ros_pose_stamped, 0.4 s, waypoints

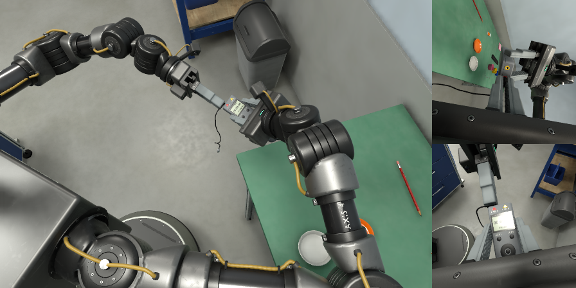R 484 -277 308, 28 74 -62, 96 -16 24, 39. L 478 -219 312, -11 -96 -24, -27 -21 94, 6. Camera 127 -450 965, 35 25 -90, 47 -88 -7
right_pose: {position: {x: 0.4841, y: -0.2774, z: 0.3084}, orientation: {x: -0.653, y: -0.619, z: -0.393, w: 0.191}}
right_gripper: {position: 0.0392}
left_pose: {position: {x: 0.4779, y: -0.2190, z: 0.3124}, orientation: {x: 0.776, y: -0.140, z: 0.041, w: 0.613}}
left_gripper: {position: 0.0056}

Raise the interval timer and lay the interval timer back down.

right_pose: {position: {x: 0.4839, y: -0.2729, z: 0.3102}, orientation: {x: -0.649, y: -0.619, z: -0.397, w: 0.195}}
right_gripper: {position: 0.0298}
left_pose: {position: {x: 0.4773, y: -0.2186, z: 0.3121}, orientation: {x: 0.777, y: -0.140, z: 0.041, w: 0.612}}
left_gripper: {position: 0.0000}
